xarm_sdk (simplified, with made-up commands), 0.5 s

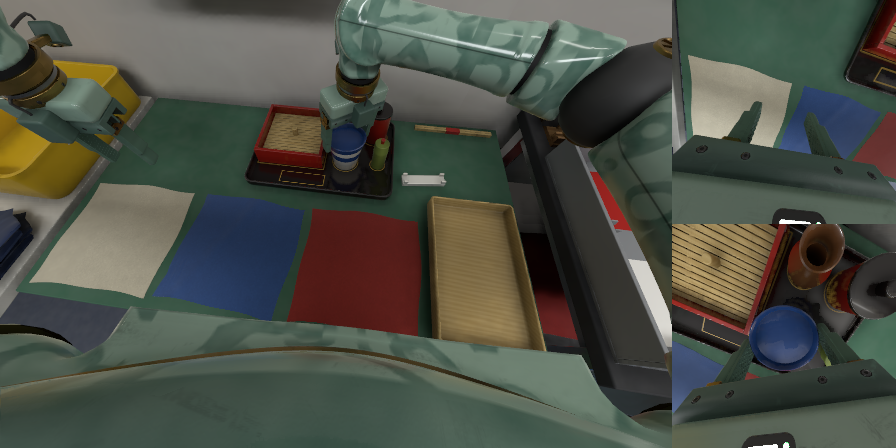R 559 21 82, 11 9 -99, 57 -82 -1, 86. L 412 381 149, 8 -1 -100, 1 -100 1, 60. Base. Head 6 64. Camera 177 6 439, 43 4 -90, 10 -100 0
right.set_servo_cartesian([558.9, 20.9, 82.3, -179.5, -8.3, 34.6])
right.set_gripper_position(663)
left.set_servo_cartesian([411.9, 380.6, 148.9, 179.4, -4.5, 0.5])
left.set_gripper_position(465)
base.move(0.0, 0.0, 0.0)
head.move(5.6, 64.2)

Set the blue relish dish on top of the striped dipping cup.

right.set_servo_cartesian([558.8, 20.9, 76.7, -179.5, -8.3, 34.6])
right.set_gripper_position(633)
left.set_servo_cartesian([411.9, 380.4, 148.8, 179.4, -4.5, 0.5])
base.move(0.1, -0.1, 0.0)
head.move(5.6, 64.1)
